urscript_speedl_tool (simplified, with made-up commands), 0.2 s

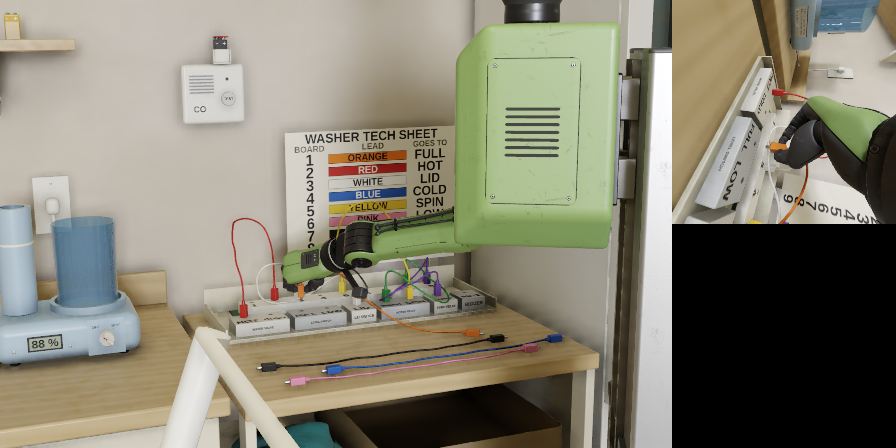R -76 458 1738, -8 57 82, -100 -5 -5, 2, tips 15 34 124, 16 59 126, 6 44 66, -10 42 59. Base. Camera 542, 0 19 98, 100 1 0

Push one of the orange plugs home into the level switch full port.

speedl(in_tool([0.002, -0.001, 0.001, -0.02, 0.00, 0.02]), a=5)
rq_move(255)
set_thumb([0.000, 0.000, 0.000])
set_index([0.000, 0.000, 0.000])
set_middle([0.000, 0.000, 0.000])
set_ring([0.000, 0.000, 0.000])
set_base([0.000, 0.000, 0.00])
